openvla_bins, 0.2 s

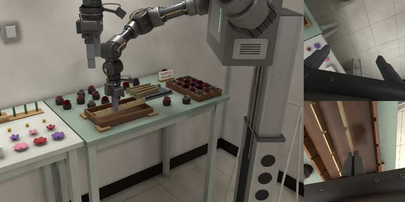R -177 34 1599, 1 91 42, 59 33 -74, 2. L -173 -130 998, -1 92 40, 2 40 -92, 110. Base. Camera 738, 1 -92 -40

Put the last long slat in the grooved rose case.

128 129 129 127 128 129 0 128 128 128 128 128 128 255 128 128 128
